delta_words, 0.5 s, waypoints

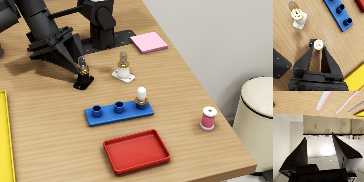R -509 443 445, 40 55 -74, 81 17 56, 75. L -110 529 740, 44 85 -27, -47 -4 -88, 27. Camera 572, 2 63 78, 100 -3 0

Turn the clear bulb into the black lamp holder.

R right 0 L down 3 close 1
